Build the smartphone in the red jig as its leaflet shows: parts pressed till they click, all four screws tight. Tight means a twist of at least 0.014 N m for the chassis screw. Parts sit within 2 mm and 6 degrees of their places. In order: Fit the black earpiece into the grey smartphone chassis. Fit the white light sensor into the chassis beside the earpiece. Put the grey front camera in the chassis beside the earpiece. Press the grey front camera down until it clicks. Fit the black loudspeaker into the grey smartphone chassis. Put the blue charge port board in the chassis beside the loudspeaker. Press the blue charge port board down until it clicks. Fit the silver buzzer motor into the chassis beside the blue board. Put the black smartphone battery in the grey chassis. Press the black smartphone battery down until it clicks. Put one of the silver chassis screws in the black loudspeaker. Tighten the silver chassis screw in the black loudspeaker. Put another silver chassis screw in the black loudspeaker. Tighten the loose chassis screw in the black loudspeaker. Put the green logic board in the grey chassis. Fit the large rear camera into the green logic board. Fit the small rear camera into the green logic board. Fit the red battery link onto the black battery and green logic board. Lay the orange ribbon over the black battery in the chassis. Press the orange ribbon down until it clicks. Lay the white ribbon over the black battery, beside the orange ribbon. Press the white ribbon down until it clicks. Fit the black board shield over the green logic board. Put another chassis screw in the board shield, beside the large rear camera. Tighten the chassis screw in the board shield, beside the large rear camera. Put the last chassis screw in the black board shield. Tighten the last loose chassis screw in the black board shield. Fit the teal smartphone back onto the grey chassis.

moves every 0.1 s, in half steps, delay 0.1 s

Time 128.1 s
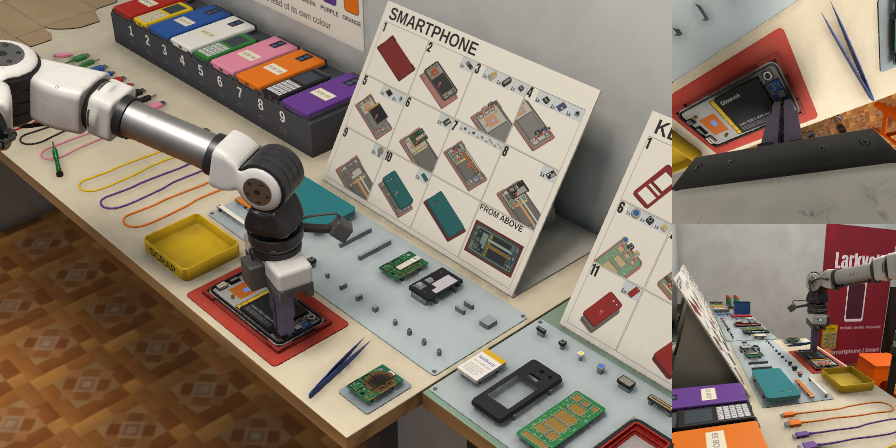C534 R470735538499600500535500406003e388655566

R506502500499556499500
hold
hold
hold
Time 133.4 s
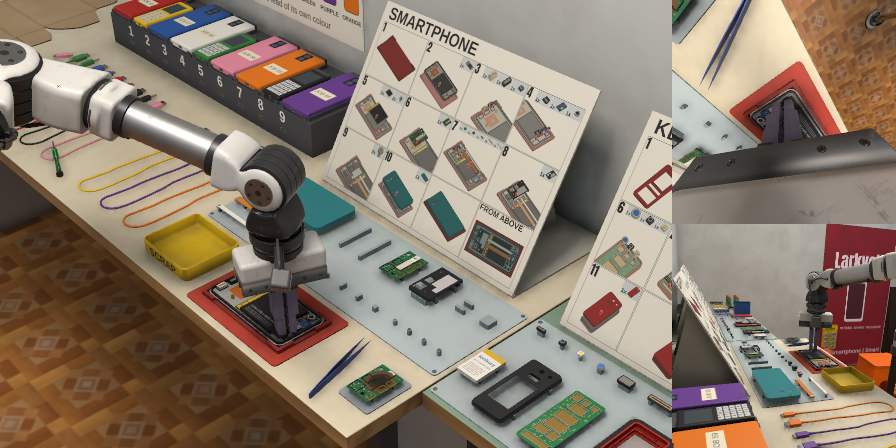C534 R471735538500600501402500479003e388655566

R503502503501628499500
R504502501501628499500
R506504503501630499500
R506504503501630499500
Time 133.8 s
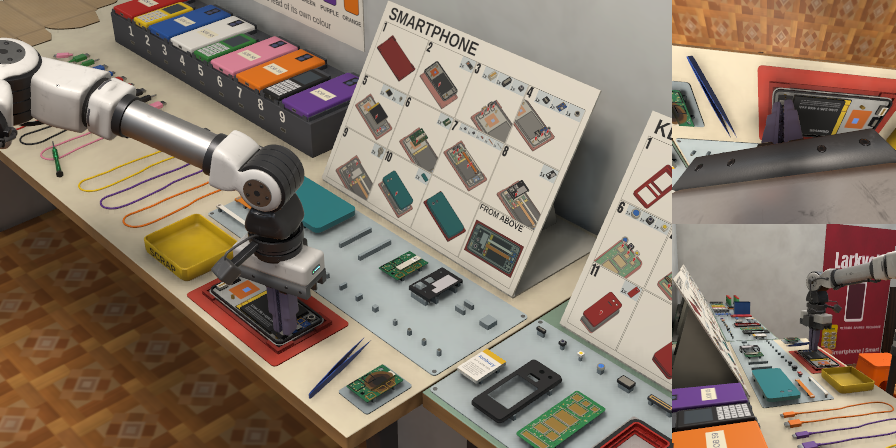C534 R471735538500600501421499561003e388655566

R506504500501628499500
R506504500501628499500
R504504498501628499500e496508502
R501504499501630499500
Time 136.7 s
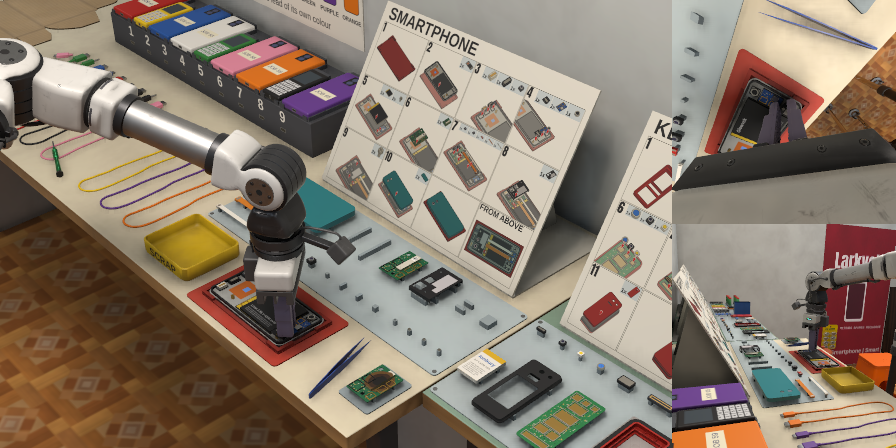C534 R471735537500600500490500401010e388655566

hold
R500500500500456500500
R500498500499412499503
R500498500499388499497e497502500
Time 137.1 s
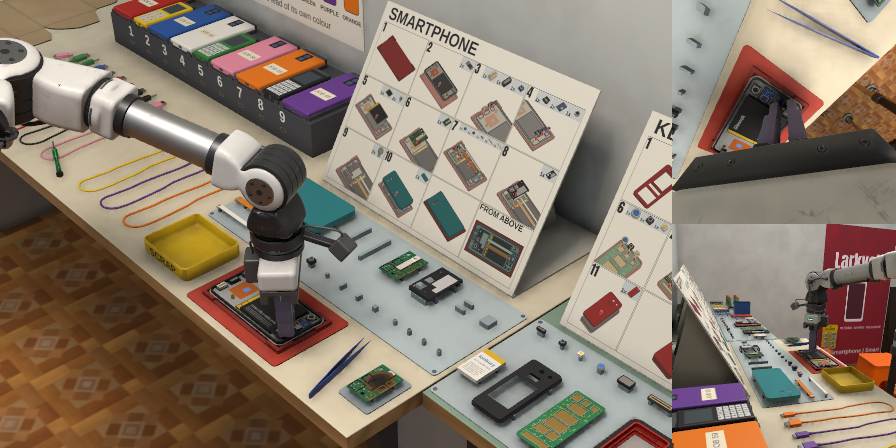C534 R471735537500600500517500401010e388655566

R500498500499388499500
R500500500500386500497
R500500500500386500500
R501500499499386499500
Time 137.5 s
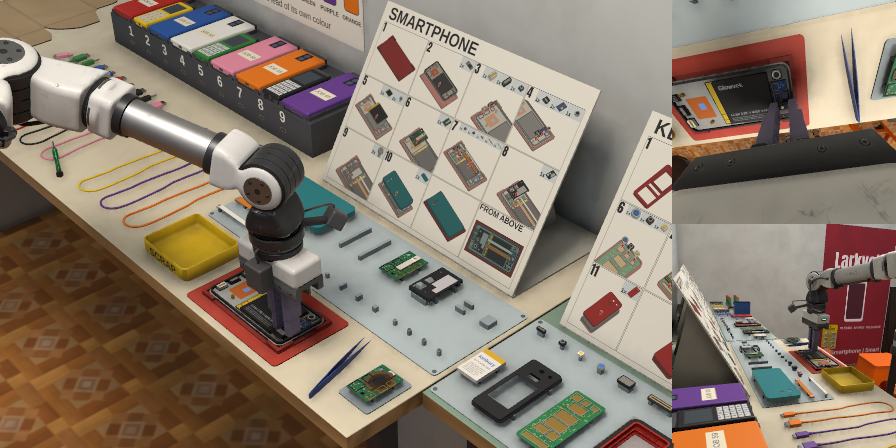C534 R471735538501600500582500443005e388654566

R503498497497386497503
R503500500499386499500
R501500501497386500500
R501500501497386500500e496506502
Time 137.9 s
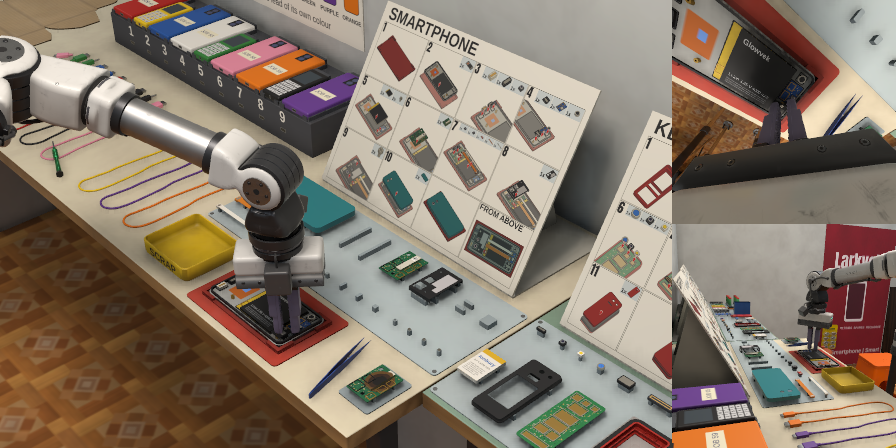C534 R471734537501600500600499508010e388654566

R500500500499386499500
R500500500500386500500
R500500500500386500500
R500500503499386499500
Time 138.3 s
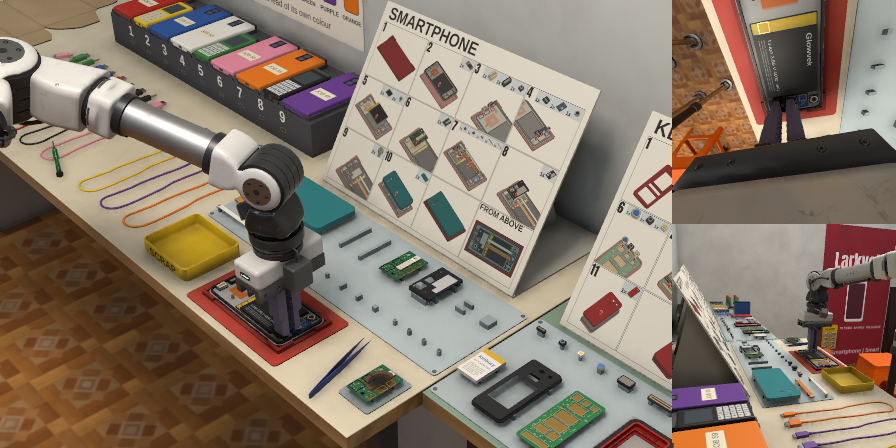C534 R471734537502600501565499576007e388654566

R500500503499388499500
R499502501499388499500
R500506500500394500500
R500506500500430500500
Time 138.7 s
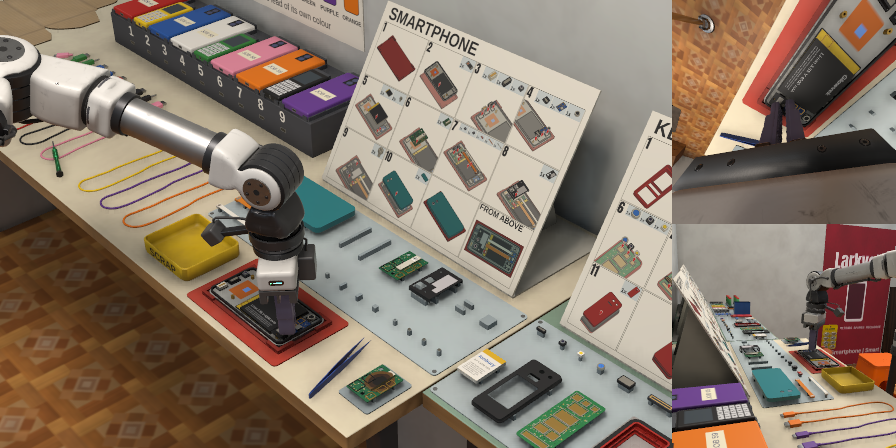C534 R471735538502600501493499600007e388654566

R500504500500470500500
hold
hold
R503504500499500499497
R503506500
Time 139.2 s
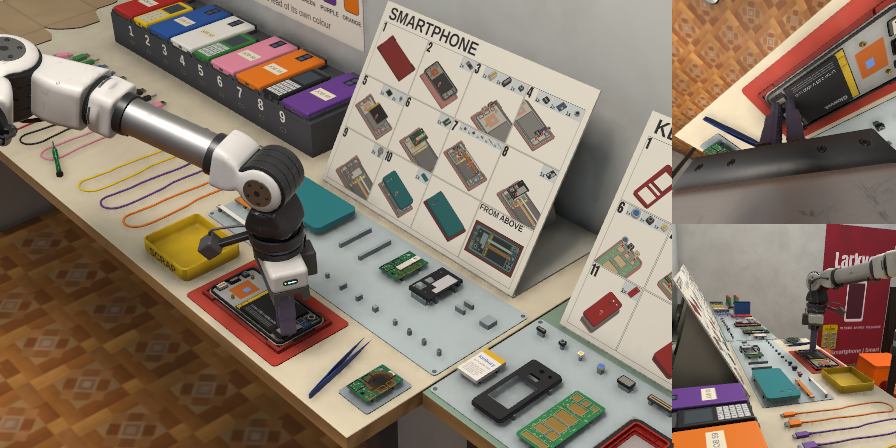C534 R471735538501600502471499596007e388654566

hold
R500506500500510500500
R501506499500546500500
R500506497503586500500
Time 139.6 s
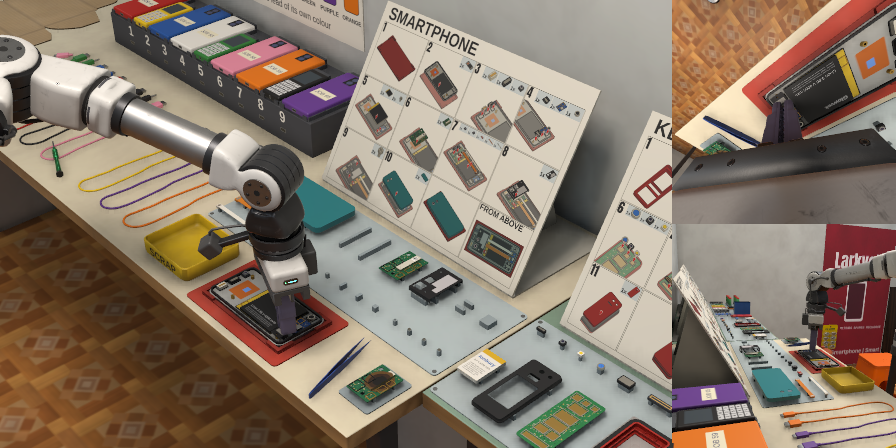C534 R471735538501600501474499597003e388654566

R500506497503610500500
R500508497500616500507
R499508499499616501500
R499508499501616501500e499514501
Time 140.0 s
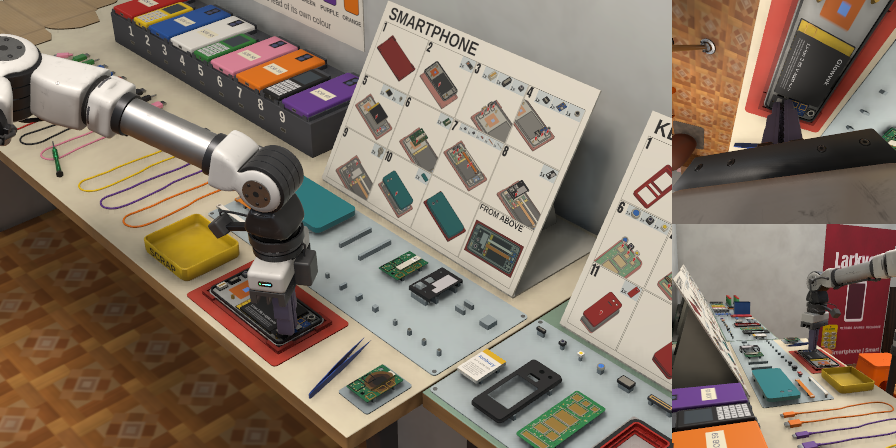C534 R471735537502600501536498593003e388653566

R499508501503618500500e496510502
R499508501501618501500e496504502
R499508504501618501500e500502500
R499508504503616500500
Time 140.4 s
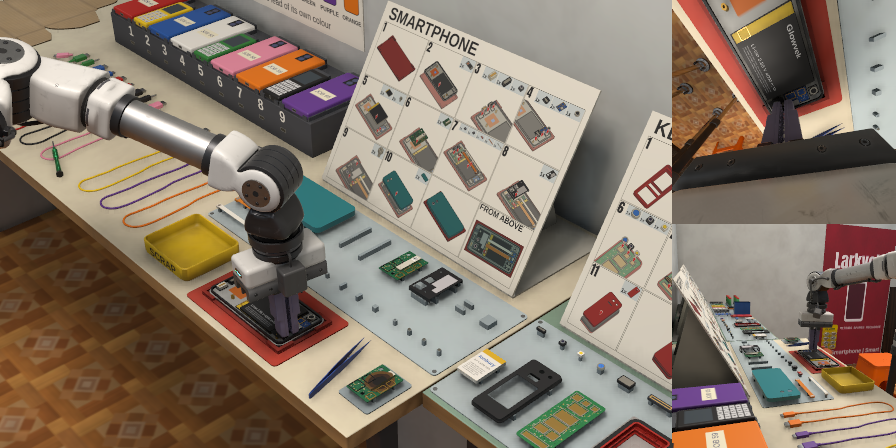C534 R471735537501600499595499531003e388654566

R500506506501616499500
R503506506501616499500
R503506506503618500500
R504506504504618498500
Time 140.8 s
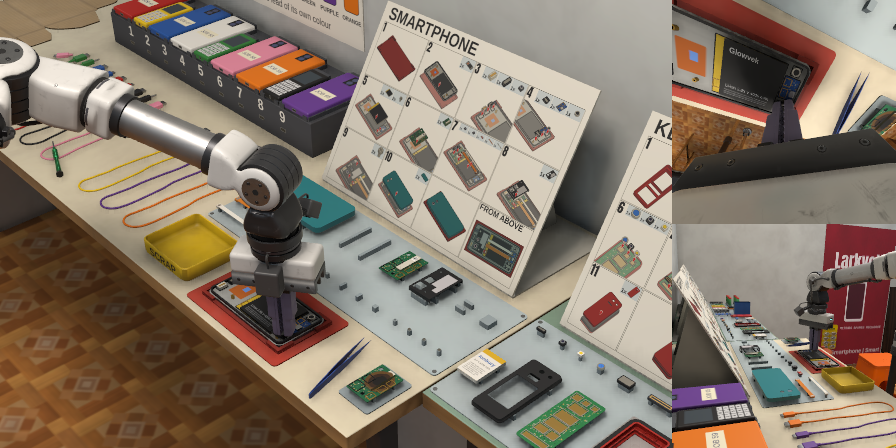C534 R470735537500600498593499464003e387655566

R506506505501618499500
R506506503500616497500
R504506501501616499500
R506506500501610499500
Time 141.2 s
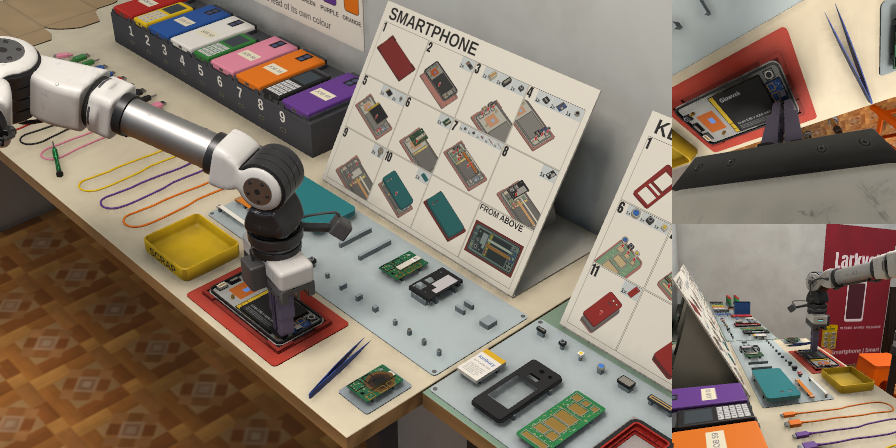C534 R470735538500600500532500405003e388654566

R504506498500574500500
R503506497499534499500
hold
hold
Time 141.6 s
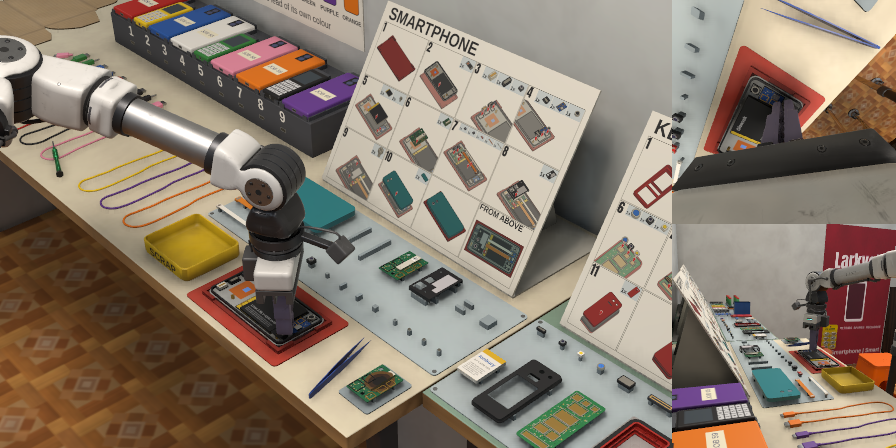C534 R471735538500600500490500400003e388654566

R503504497500502500510
R501502496500502500507
hold
hold
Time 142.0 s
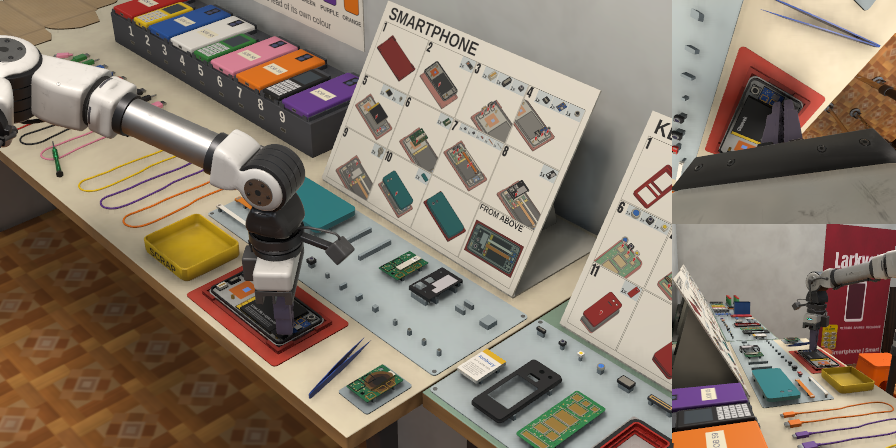C534 R471735538500600501490501401003e388654566

hold
R500502500
hold
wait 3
R500500500500460500503
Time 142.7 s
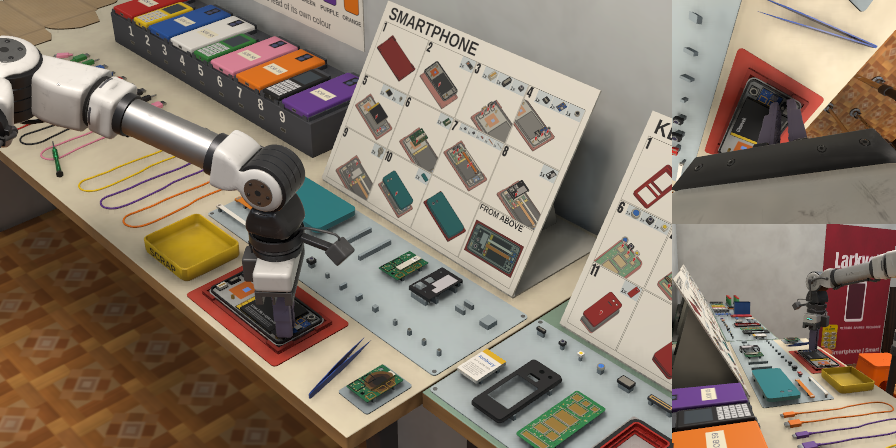C534 R471735537500600500489500401010e388654566

R500498500499420499497
R500498500499398499500
R500498500499396499500
R503502500497396500497e503506500
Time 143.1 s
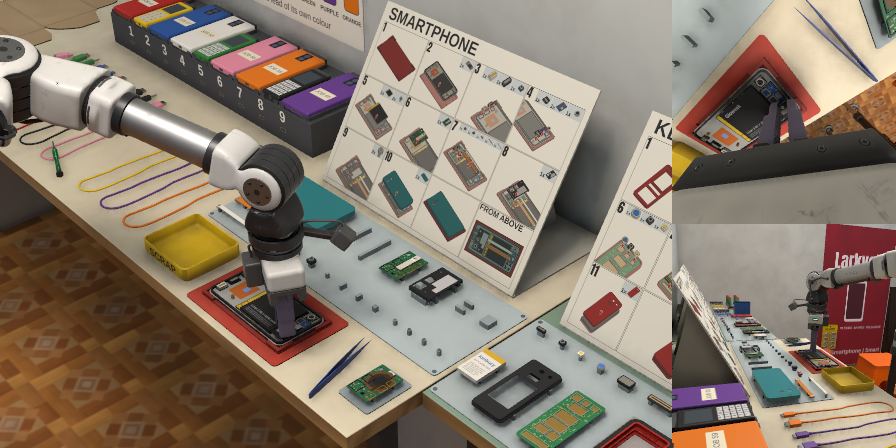C534 R471735537501600500532500405013e388654566

R501504499497402500503
R501504499500436500500
R501504499500472500500
hold
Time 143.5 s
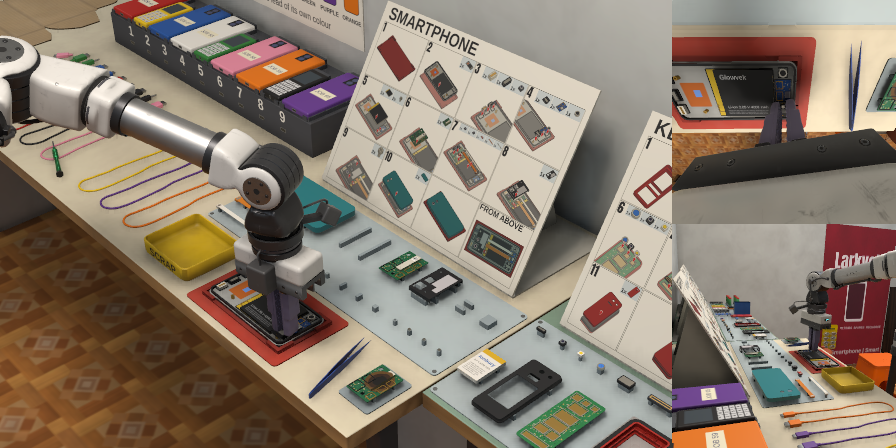C534 R471735537501600500582499442011e388654566

hold
hold
hold
R501506499500502500497
R501508499
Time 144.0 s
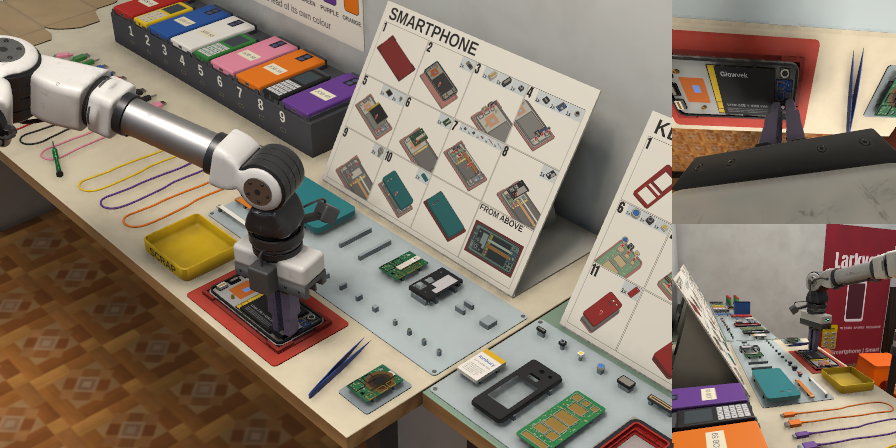C534 R471735538500600500583500445003e388654566

hold
hold
hold
R501508499499542499507
R503508500499582499500
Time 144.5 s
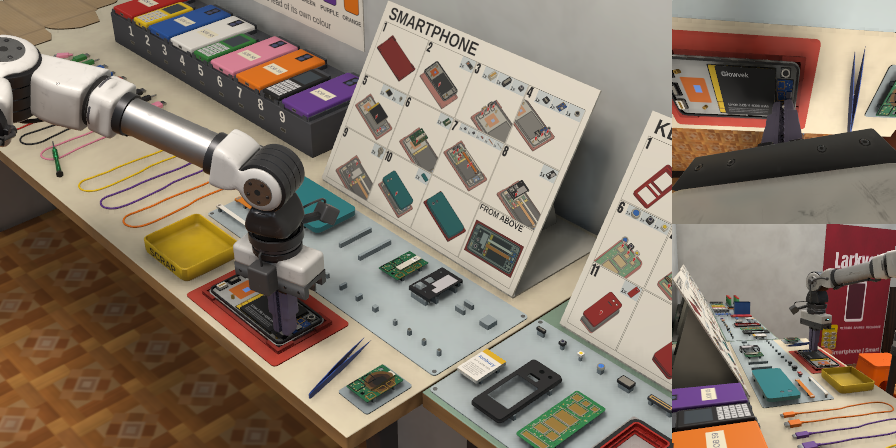C534 R471735538500600500583500444003e388654566

R503508500500604500500
R503508500501606499500
R503508500501608499500
R501508499500602500500
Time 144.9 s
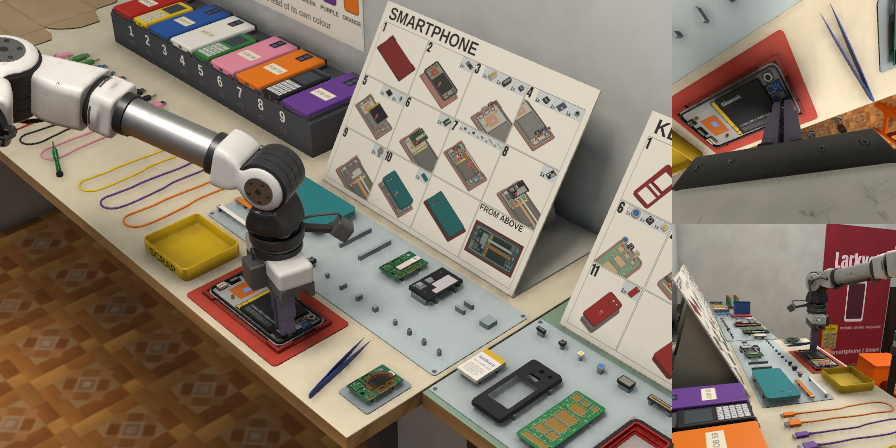C534 R471735538500600500536500407003e388654566

R500508497500568500500
R499508499
hold
hold
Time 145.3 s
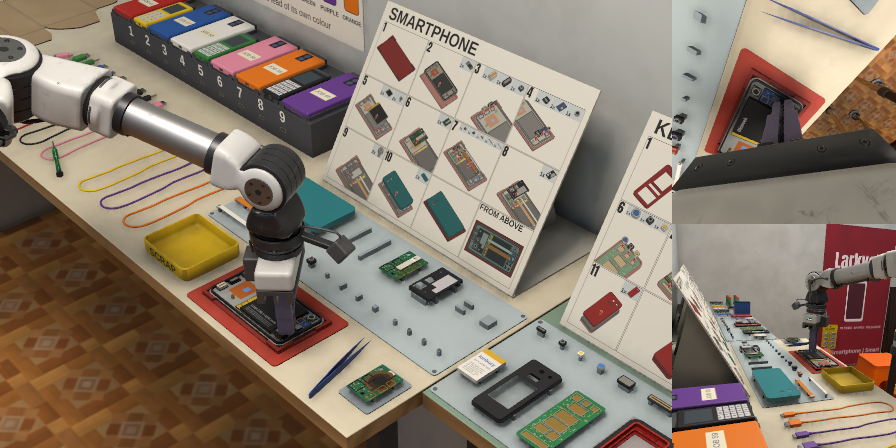C534 R471735538501600500490500400003e388654566

R497506500499502501510
R496502499499502501507
hold
hold
